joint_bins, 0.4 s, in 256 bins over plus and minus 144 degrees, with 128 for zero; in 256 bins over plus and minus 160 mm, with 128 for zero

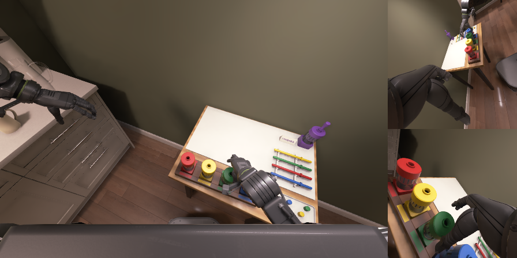R joints -22 26 -25 144 -8 -81 35, 313 -146 995, 1 1 -100, 100 2 1, 81, tips 12 -9 104, 20 88 105, 5 88 105, -8 33 56, -18 33 50. L joints -49 98 42 95 130 -68 -74, 436 392 1168, 0 1 -100, -26 97 1, 81, tips 13 10 103, 18 -89 104, 3 -90 105, -11 -90 102, -24 -88 86. Torso joints 899. Base. Head 0 55. Camera 124 2 1558, 57 0 -82, 0 -100 0

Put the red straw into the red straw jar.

134 135 130 127 144 131 119 255 128 128 128 128 128 128 128 128 128 128 128 128 128 128 128 128 128 128 128 128 128 128 255 128 128 128 128 128 128 128 128 128 128 128 128 128 128 128 128 128 128 128 128 128
